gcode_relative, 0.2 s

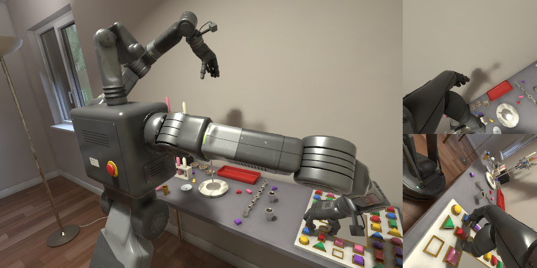R 323 -543 49, 27 -1 -96, 2 100 0, 37, tips 15 21 124, 24 73 125, 7 73 125, -10 41 62, -21 39 56. L 420 -66 591, 0 0 -100, -100 0 0, 96, tips 15 12 123, 21 -106 124, 4 -106 125, -13 -107 122, -28 -104 102. Base. Camera -361 -580 608, 76 58 -29, 58 -81 -9

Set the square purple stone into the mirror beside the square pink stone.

T1 G91 G1 X-5.2 Y22.3 Z11.3 A0.3 B1.0 C-2.2 S37.0
T1 M100 (little) -0.6 1.0 0.8
